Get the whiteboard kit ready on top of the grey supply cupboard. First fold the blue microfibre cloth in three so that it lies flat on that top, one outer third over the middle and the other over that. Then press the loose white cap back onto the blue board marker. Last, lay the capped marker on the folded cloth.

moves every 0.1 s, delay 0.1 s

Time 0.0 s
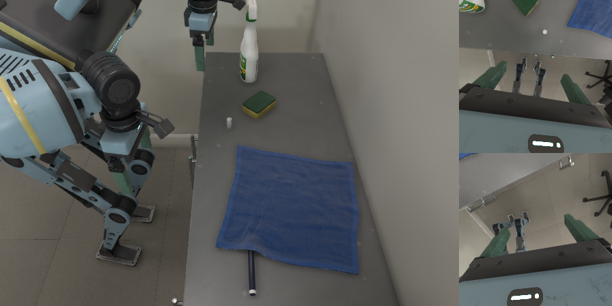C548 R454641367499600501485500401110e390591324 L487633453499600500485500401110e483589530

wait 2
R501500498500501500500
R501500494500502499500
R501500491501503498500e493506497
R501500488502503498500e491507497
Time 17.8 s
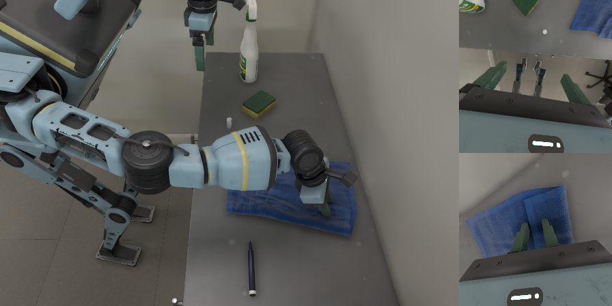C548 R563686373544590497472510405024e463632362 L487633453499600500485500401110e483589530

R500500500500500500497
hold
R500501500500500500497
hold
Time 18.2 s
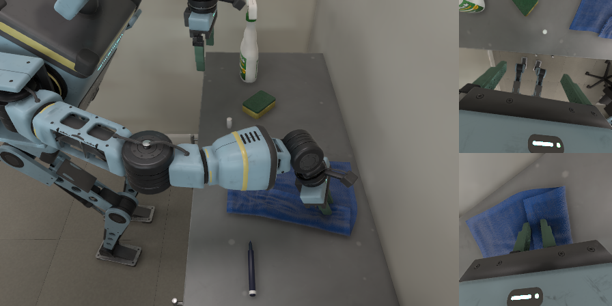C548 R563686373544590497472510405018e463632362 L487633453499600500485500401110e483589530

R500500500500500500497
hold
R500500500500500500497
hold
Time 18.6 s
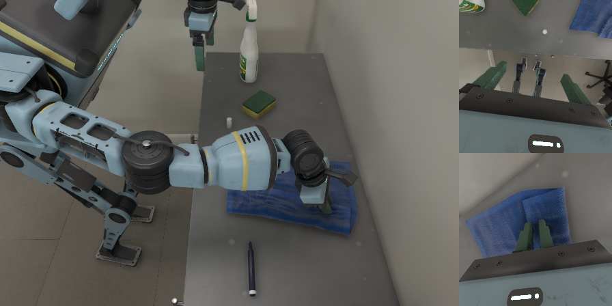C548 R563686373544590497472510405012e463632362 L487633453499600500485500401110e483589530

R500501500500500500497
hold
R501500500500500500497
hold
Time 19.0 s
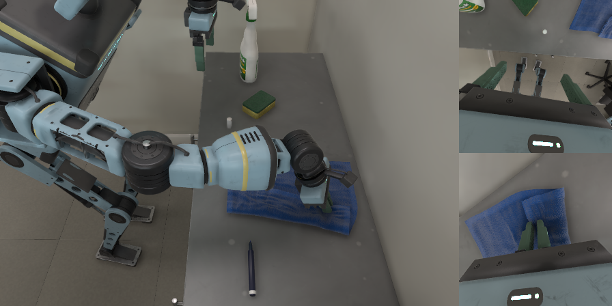C548 R563686373544590497472510405004e463632362 L487633453499600500485500401110e483589530

hold
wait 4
R499490500
R499480501499499501500
R503481507494496503500
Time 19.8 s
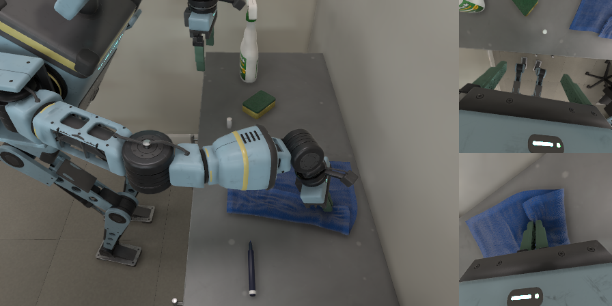C548 R563683373543590496472510404004e463629362 L487633453499600500485500401110e483589530

R507490514489493505500
R508500516487493506500
R507507514488494506500
R505512510491495504500
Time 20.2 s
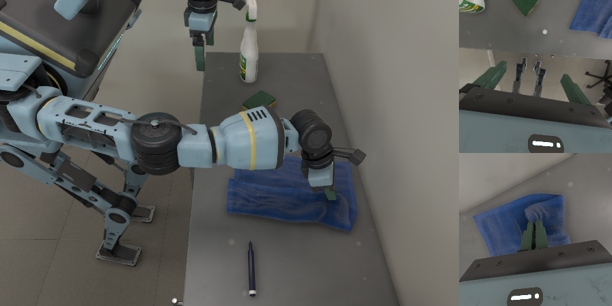C548 R566679378539591488480495402004e468627373 L487633453499600500485500401110e483589530

R503513506495497502500
R501509502497499501500
hold
hold
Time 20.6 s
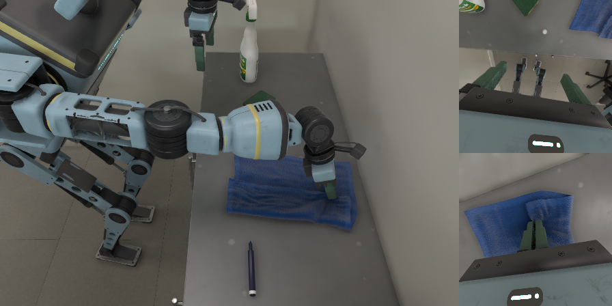C548 R567684381535591481485485402004e471630383 L487633453499600500485500401110e483589530

hold
R500500500500500500514
hold
hold
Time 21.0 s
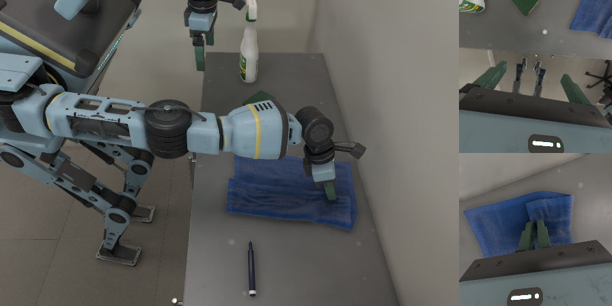C548 R567684381536591481485485402016e471630383 L487633453499600500485500401110e483589530

hold
R501495502
R503487506
R504481510
R503481510
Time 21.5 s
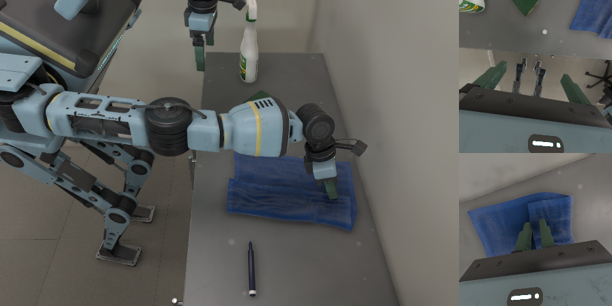C548 R568680382536591481485485402018e471627387 L487633453499600500485500401110e483589530

R498486510501500501512
R489492510502499502500
R481497509502499504500
R472498513503499506500
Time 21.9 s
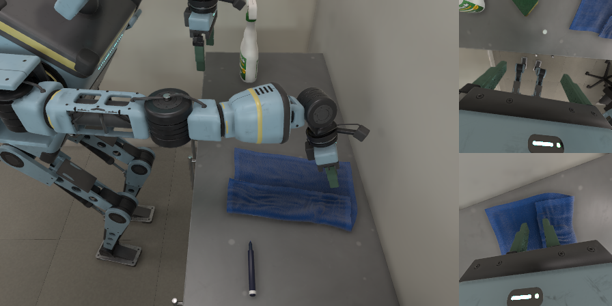C548 R566675386534592482486486402030e471625384 L487633453499600500485500401110e483589530

R463497520504499507500
R456496522505498508500
R451496524506498510500
R449496526506498511500
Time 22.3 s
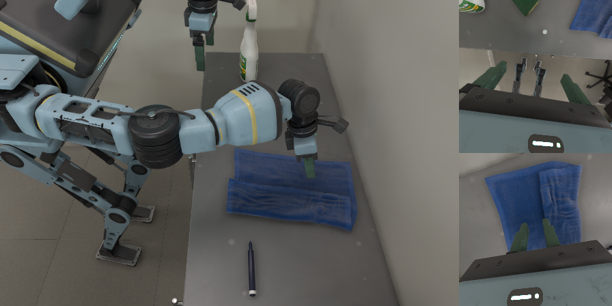C548 R548674395524596488490491401030e465622366 L487633453499600500485500401110e483589530

R449496527506498511500
R449496526506498511500
R449496526506498511500
R454504524504499509500
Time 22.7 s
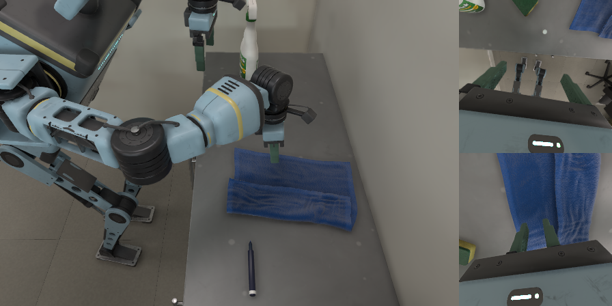C548 R525672406509600497494497400030e461621357 L487633453499600500485500401110e483589530

R463516519503499506500
R473524514502499504500
R483525509e497509495
R490518506
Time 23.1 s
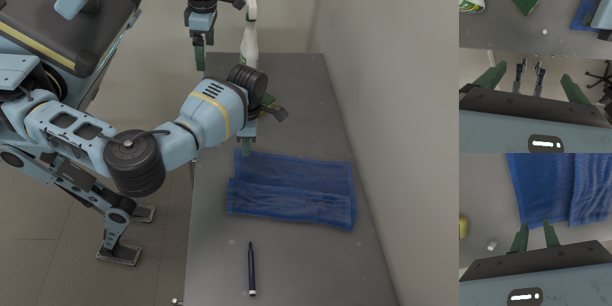C548 R511679413501600500496500400030e459625354 L487633453499600500485500401110e483589530

hold
hold
hold
hold
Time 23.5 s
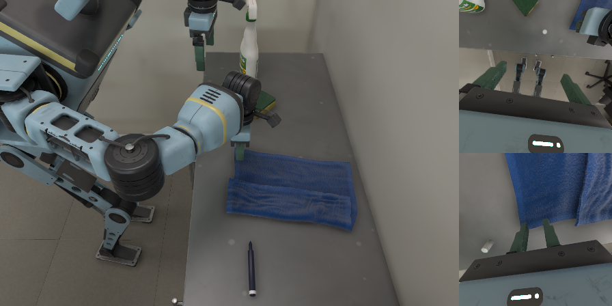C548 R509682414501600500495500400030e459626354 L487633453499600500485500401110e483589530

R500501501
R500502503
R501502505
R501502506
R501502506
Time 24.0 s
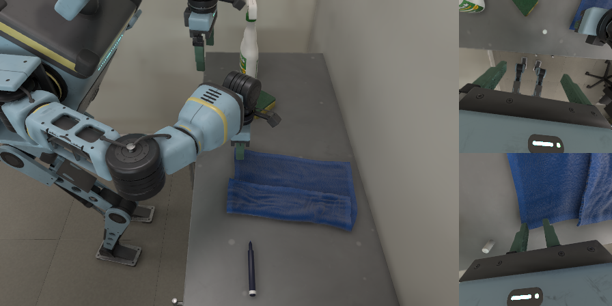C548 R509683415501600500496500400030e460626355 L487633453499600500485500401110e483589530

R501502505
R500502505
R500503505
R500503506
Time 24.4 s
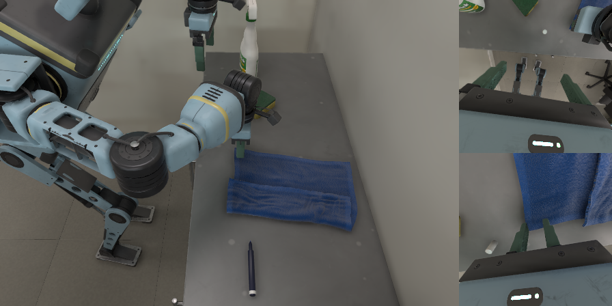C548 R509683417501600500495500400030e461627357 L487633453499600500485500401110e483589530

R501502505
R501502505
R500503503
R500505501
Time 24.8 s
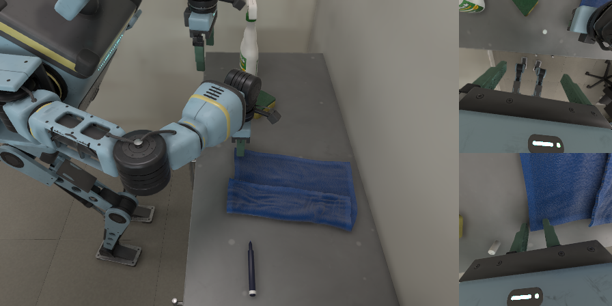C548 R509685419501600500495500400030e462627358 L487633453499600500485500401110e483589530

R500505500
R500505500
R500505500
R500506500
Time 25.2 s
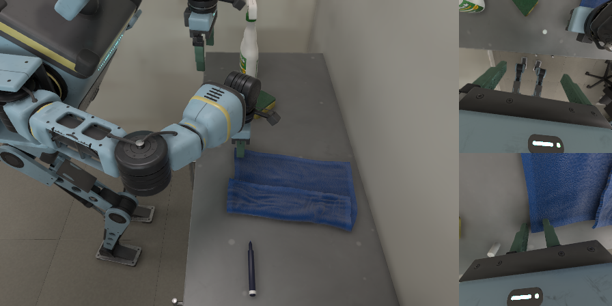C548 R509687420501600500495500400030e462629359 L487633453499600500485500401110e483589530

R500505500
R500505500
R500500500
hold
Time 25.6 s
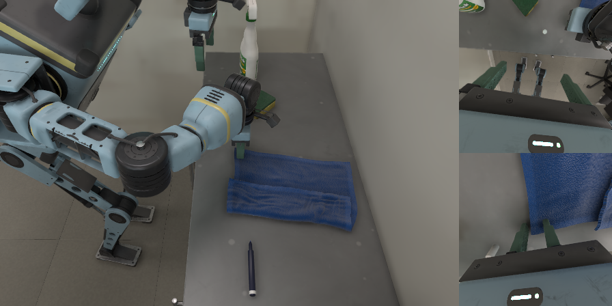C548 R509688420501600500495500400030e462629359 L486633453499600500485500401110e483589530

hold
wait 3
R500502500
hold
hold
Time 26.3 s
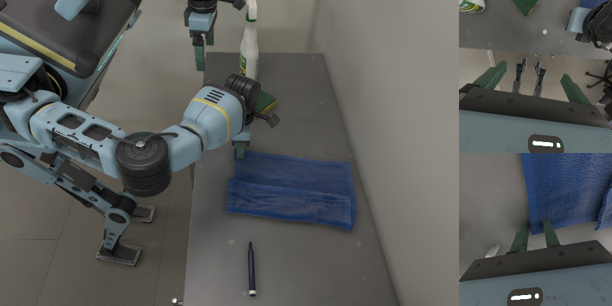C548 R509688420501600500495500400030e462629359 L487633453499600500485500401110e483589530

R500502500500500500497
R500502500500500500496
R501502500
R501502500501500500497
hold
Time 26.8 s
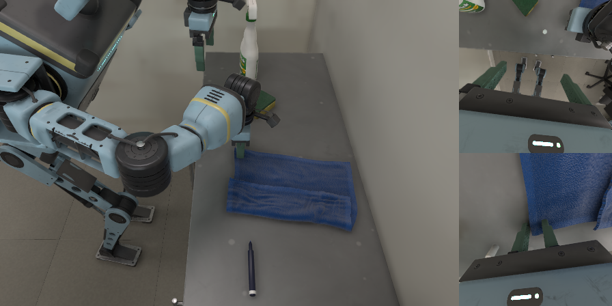C548 R510688420501600500495500400026e462629359 L486633453499600500485500401110e483589530

R500502500500500500497
hold
R500502500500500500497
hold
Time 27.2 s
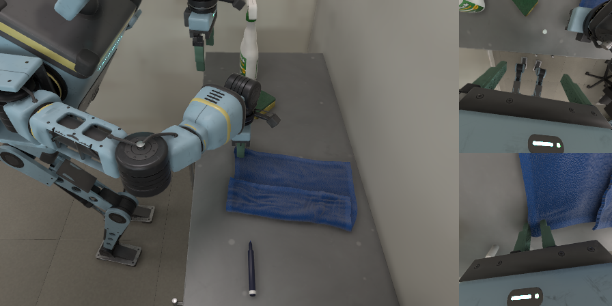C548 R510688420501600500495500400017e462629359 L487633453499600500485500401110e483589530

R500502501501500500497
hold
R500502500500500500497
R500502500
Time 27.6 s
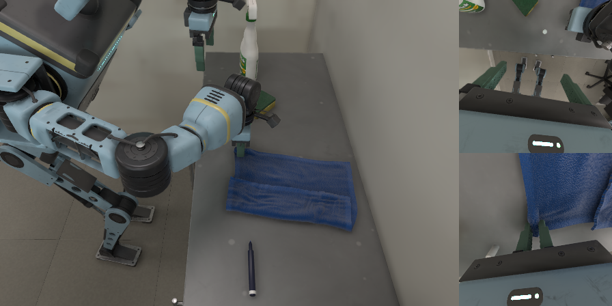C548 R510688420501600500495500400011e462629359 L487633453499600500485500401110e483589530

R500502500500500500497
hold
R500502500500500500497
hold
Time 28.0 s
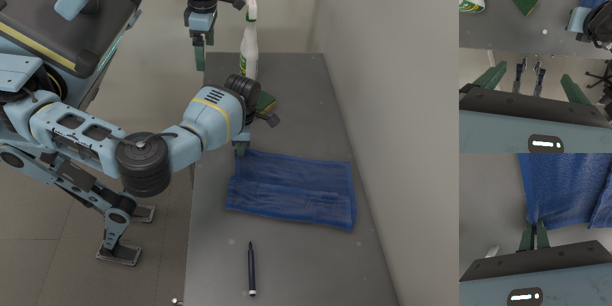C548 R510688420501600500495500400004e462629359 L487633453499600500485500401110e483589530

hold
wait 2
R500502500501500500508
hold
hold
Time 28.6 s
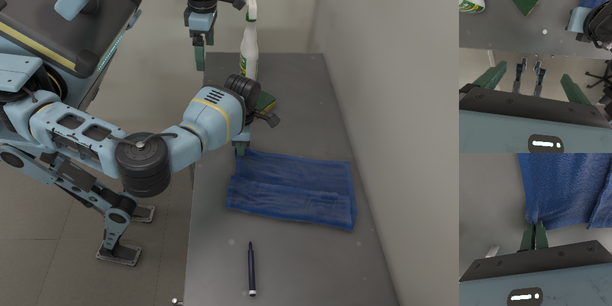C548 R510688420501600500495501400004e462629358 L487633453499600500485500401110e483589530

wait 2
R505496493501503501500
R510490485502506500500
R515485478504507500500
R516483474505507500500
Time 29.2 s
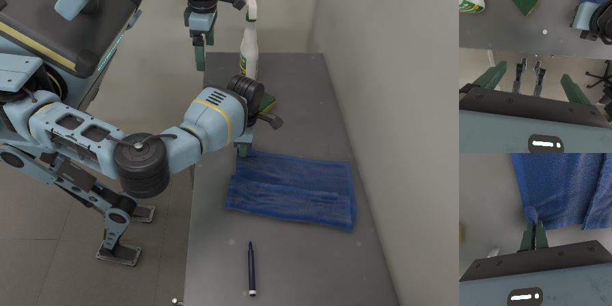C548 R513685415501600503490503401004e460628356 L487633453499600500485500401110e483589530

R515486471507506499500
R513491468508504498500
R511496465509502498500
R508498464511500498500
